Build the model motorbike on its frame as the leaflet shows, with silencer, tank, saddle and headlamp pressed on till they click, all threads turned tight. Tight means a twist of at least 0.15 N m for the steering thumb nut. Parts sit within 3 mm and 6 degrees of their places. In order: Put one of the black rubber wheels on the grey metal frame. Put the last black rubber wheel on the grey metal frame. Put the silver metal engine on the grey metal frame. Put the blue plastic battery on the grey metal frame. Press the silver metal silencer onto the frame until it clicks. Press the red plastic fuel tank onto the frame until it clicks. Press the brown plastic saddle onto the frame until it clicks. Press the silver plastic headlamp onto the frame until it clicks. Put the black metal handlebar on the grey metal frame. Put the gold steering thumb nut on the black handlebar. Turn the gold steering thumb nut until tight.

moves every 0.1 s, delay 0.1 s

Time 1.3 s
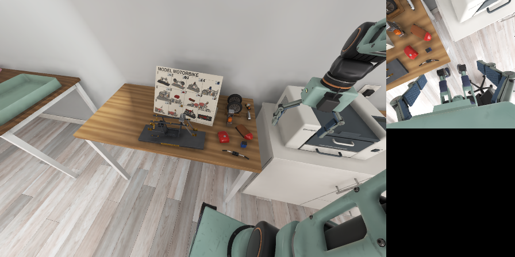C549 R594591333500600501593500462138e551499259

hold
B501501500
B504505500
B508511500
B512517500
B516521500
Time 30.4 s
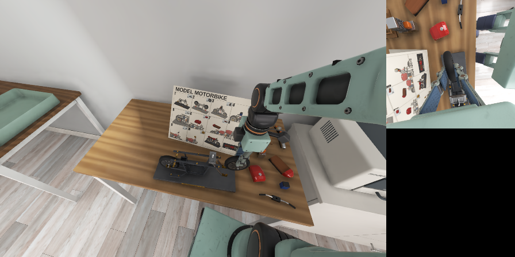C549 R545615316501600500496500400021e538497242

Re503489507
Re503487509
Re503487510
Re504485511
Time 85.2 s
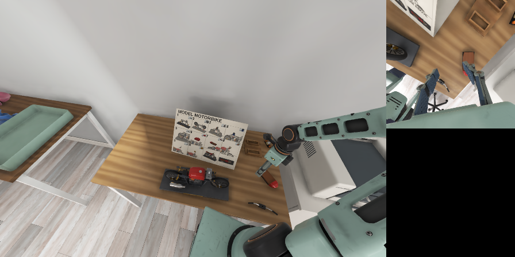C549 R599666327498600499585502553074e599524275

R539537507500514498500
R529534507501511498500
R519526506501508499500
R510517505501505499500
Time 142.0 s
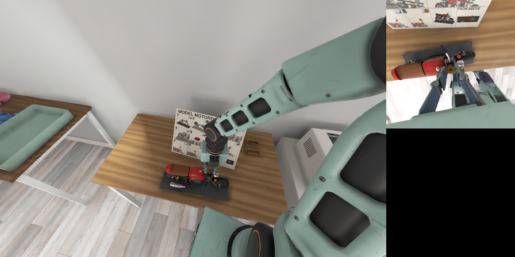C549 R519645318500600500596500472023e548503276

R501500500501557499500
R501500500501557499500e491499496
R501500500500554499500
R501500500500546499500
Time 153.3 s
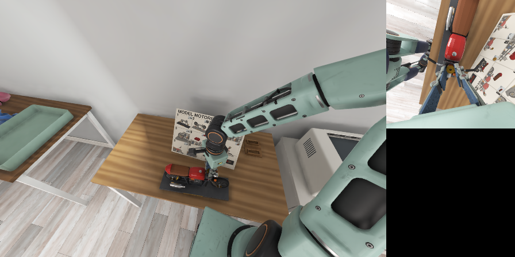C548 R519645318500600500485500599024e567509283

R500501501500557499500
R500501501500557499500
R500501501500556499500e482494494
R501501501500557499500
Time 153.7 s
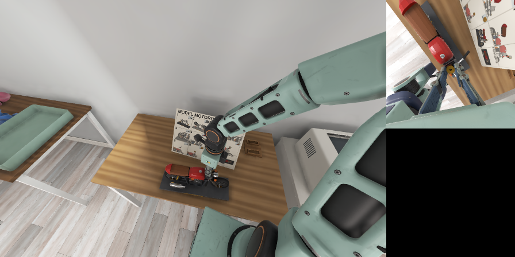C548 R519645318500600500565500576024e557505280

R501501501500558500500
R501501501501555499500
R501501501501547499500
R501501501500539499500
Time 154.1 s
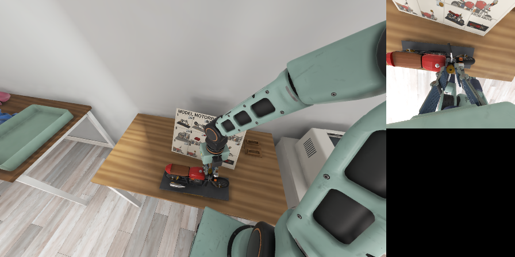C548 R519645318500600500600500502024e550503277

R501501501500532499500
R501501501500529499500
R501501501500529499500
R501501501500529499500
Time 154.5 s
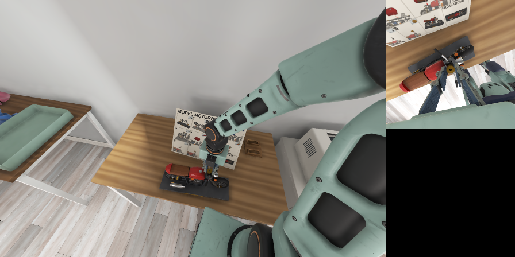C548 R519645318500600500589500454024e546503276

R501501501500528499500
R501501500500527499500
R500500500500495500500
hold
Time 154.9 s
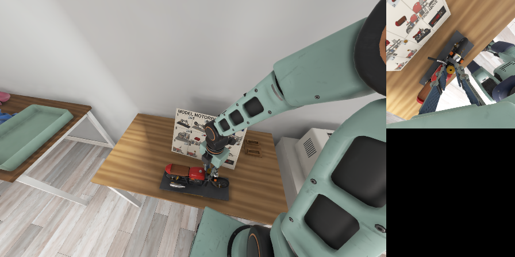C549 R520645318500600500566500425024e545502275

hold
hold
hold
R500500499500513500500
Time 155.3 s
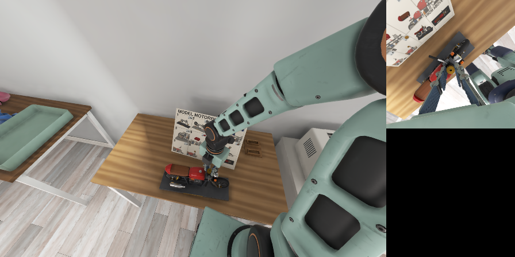C549 R519645318500600500574500433024e545502275

R500501498500525500500
R500501499500522500500
R501501499500514500500
hold
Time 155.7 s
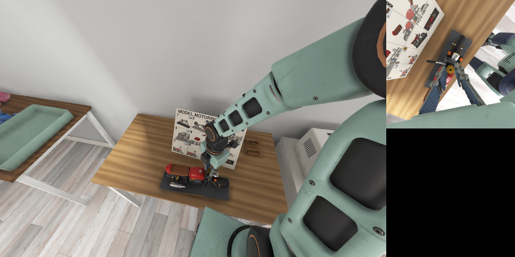C549 R519645318499600500553501415023e543502275

R501501499499503500500
hold
hold
R501501499500504499500
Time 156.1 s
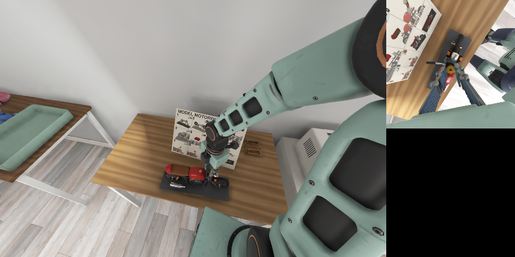C549 R519645318499600500552500414023e543502275

R501501499500508499500
R501501499500507500500
R501501499499505500500
hold
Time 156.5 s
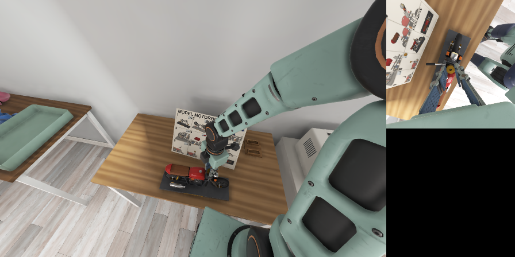C549 R519645318499600500544500410023e543502275

hold
R500500500500500500500
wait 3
R500500500500500500510
hold
R501500499
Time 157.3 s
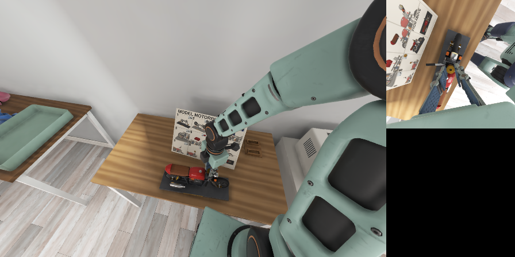C549 R519645318499600500544500410025e543502275

R501500499500501500500
hold
hold
R500492500
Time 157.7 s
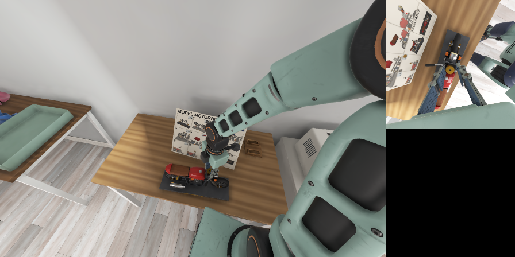C549 R520645318499600500543500410034e543502274

R500485500
R500489500
Re494499496
R500500501
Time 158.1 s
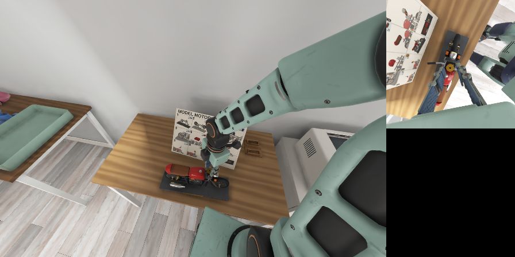C548 R520641318499600500543500410034e542500270

Re492500498
R500498500500500500540
R500482499500500500540
R501461498500500499540
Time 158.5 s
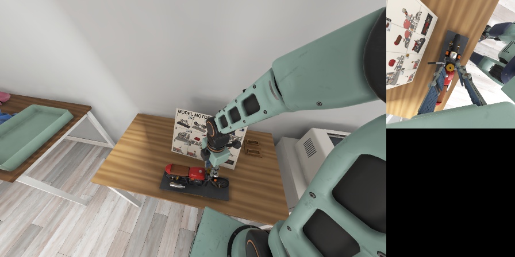C549 R520639318499600500543500410039e540499265

R502453496500500499540
R501456496500500500540
R501470498499500500529
R501483499
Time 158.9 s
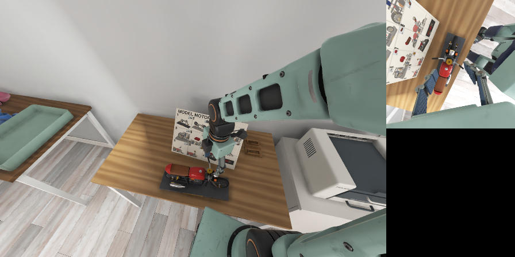C548 R520619316500600500543500410100e539497248

R501493500
hold
R500500500
hold
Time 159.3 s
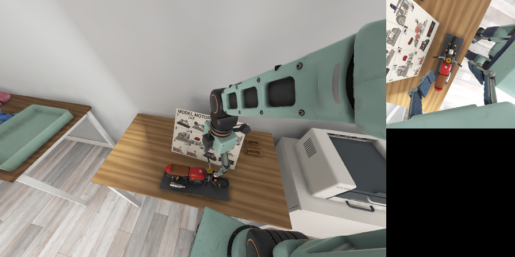C549 R520617316500600500543500410100e539497247

hold
hold
hold
hold
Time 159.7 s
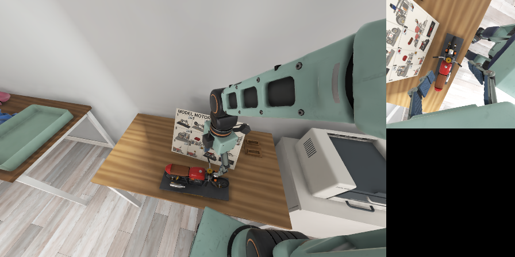C549 R520617316500600499543500410100e539497247

hold
hold
hold
hold
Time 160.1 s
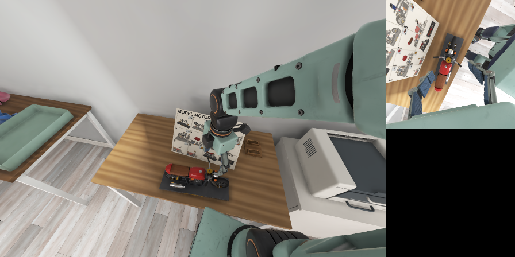C549 R520617316500600499543500410100e539497247

done
